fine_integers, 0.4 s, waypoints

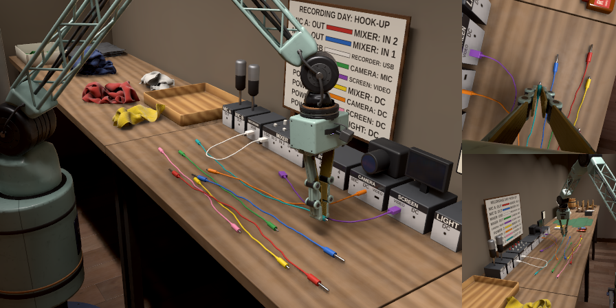R 697 -462 70, 3 -10 -99, -95 -31 0, 10. Base. Camera 106 -1404 686, 33 86 -40, 94 -35 1
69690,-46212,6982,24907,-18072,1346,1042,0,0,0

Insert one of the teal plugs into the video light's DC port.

75711,-51596,8329,28502,-12209,1555,584,-3,-7,2
